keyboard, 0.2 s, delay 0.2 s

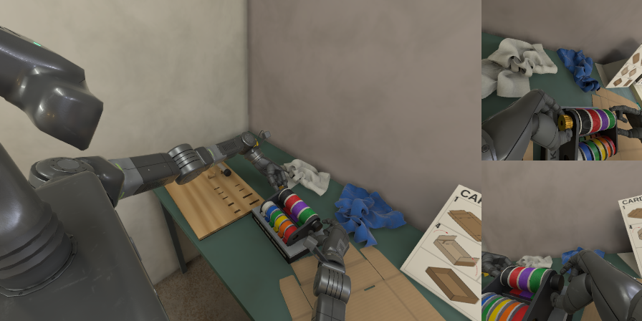R 226 642 499, -23 54 81, 82 -34 46, 25, tips 15 19 124, 15 75 125, 6 44 74, -10 40 66, -21 39 60. L 131 642 678, 22 39 -90, -77 -50 -40, 15, tips 16 -26 124, 15 -67 125, 7 -45 63, -10 -42 56, -22 -42 51. Base. Camera 741, -2 60 80, 100 3 0

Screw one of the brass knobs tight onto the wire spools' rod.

R> x4 thumb 0 4 0 index 0 -5 0 L> x15
